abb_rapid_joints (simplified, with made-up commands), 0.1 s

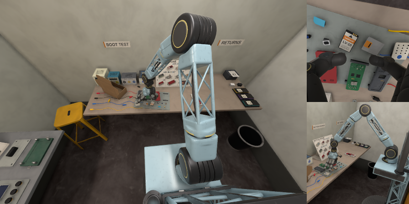R joints -2 39 19 111 -21 34 -59, 651 175 861, 0 1 -100, -4 100 1, 45, tips 0 -35 158, 30 122 159, 0 33 160, -30 122 159. Torso joints 495. Camera 15 197 1640, 61 -6 -79, -9 -100 0
MoveAbsJ [-1.5,38.8,18.7,110.9,-20.6,33.6,-58.5], v10, fine, tool0;
g_MoveTo 44.9;
Set_thumb [0.0,-35.3,158.4];
Set_index [30.3,121.9,159.5];
Set_middle [0.0,32.9,159.5];
Set_ring [-30.3,121.9,159.5];
Set_torso [495.5];

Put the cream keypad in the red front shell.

MoveAbsJ [-6.3,40.6,18.9,108.2,-20.5,34.3,-55.1], v300, fine, tool0;
g_MoveTo 44.5;
Set_thumb [0.0,-34.8,158.5];
Set_index [30.3,126.1,155.4];
Set_middle [0.0,33.2,159.6];
Set_ring [-30.3,126.1,155.4];
